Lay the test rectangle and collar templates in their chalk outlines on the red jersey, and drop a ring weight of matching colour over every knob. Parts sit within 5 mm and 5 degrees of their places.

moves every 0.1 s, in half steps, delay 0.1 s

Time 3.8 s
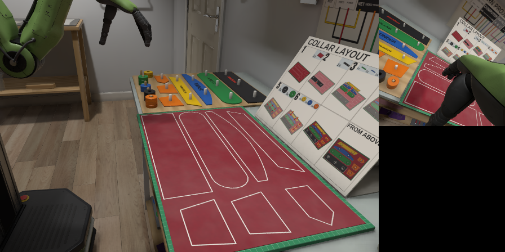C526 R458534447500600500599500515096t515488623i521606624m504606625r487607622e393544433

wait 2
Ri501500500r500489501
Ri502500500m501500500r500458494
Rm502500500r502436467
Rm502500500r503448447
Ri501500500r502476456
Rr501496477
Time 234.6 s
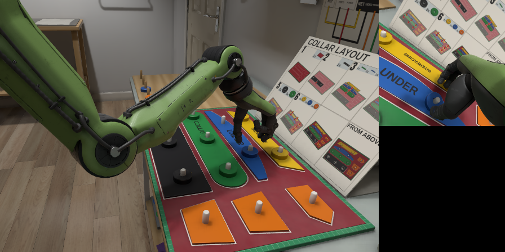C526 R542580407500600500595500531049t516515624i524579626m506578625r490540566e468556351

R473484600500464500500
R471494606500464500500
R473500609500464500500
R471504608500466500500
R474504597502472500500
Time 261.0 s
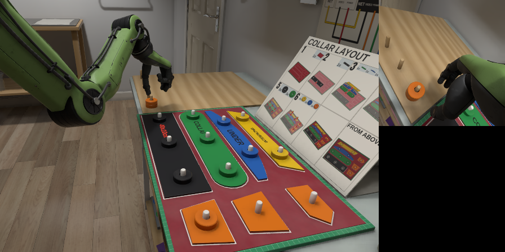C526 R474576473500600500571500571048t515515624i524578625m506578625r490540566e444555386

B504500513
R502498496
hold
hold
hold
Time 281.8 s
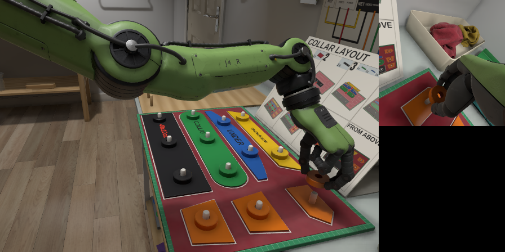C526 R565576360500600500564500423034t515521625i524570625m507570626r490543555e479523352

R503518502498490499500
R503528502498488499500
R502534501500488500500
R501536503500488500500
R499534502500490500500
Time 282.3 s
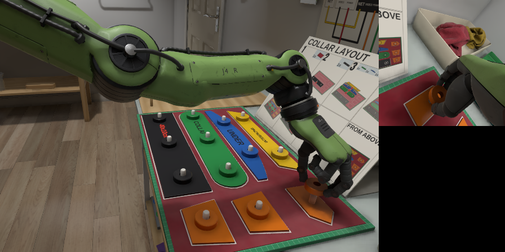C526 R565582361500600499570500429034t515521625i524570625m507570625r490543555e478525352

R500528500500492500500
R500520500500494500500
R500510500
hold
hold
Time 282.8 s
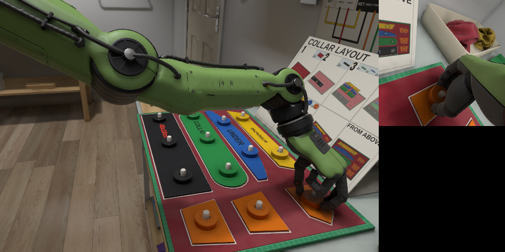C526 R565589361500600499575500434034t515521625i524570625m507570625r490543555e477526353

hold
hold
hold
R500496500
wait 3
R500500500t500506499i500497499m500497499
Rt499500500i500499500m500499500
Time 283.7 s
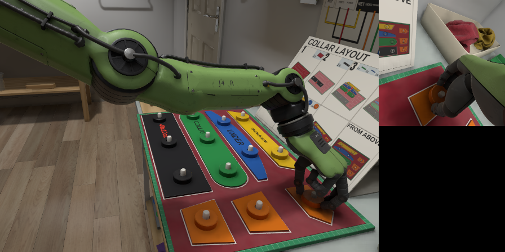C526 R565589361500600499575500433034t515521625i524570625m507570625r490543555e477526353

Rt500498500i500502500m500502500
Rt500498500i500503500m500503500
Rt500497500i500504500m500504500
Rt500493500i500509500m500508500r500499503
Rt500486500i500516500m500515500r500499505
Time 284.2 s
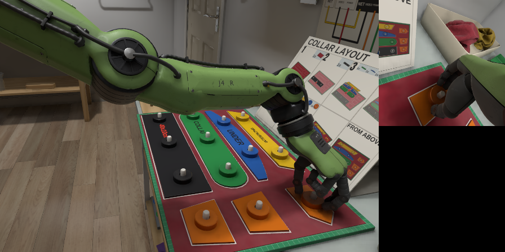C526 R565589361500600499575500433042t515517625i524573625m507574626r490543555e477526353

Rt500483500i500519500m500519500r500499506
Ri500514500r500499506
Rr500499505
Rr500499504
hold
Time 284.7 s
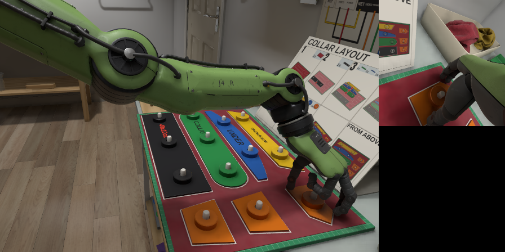C526 R565589361500600499575500433080t515499625i524594626m507594626r490541564e477526353

R500490500500502500500
R499472502500508500500
R493448508500514500500
R483424518500522500500
R470414529500522500500
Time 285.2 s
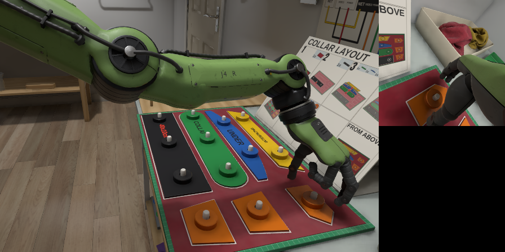C526 R565581362500600499569500428080t515499625i524594626m507594626r490540566e478525353

R458416540500520500500
R447426548500514500500
R440434555
R445450551501498503500
R458466540501494503500
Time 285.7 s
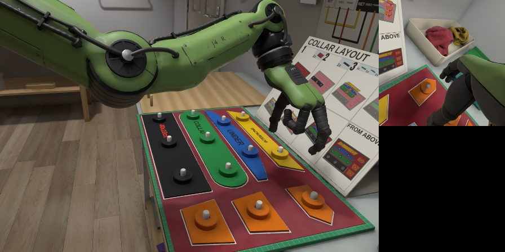C526 R552561374501600500560499420080t515499625i524594626m507594626r490540566e477527351

R474482524
R490494510
R498500503500498500500
hold
hold
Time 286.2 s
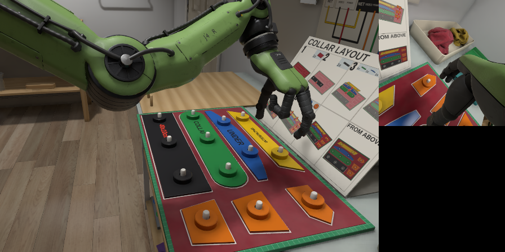C526 R548557378500600500562500422080t515499625i524594626m507594626r490540566e476528352

R500498500
hold
hold
hold
hold
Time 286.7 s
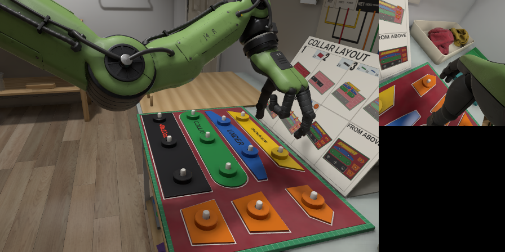C526 R548557378500600500562500422080t515499625i524594626m507594626r490540566e476528352

hold
hold
hold
hold
hold
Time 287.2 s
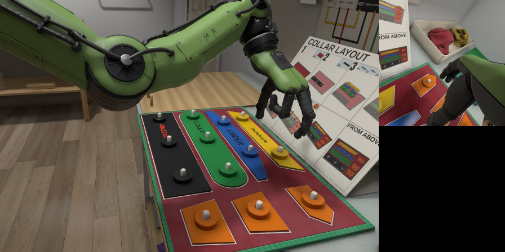C526 R548557378500600500562500422080t515499625i524594626m507594626r490540566e476528352

done
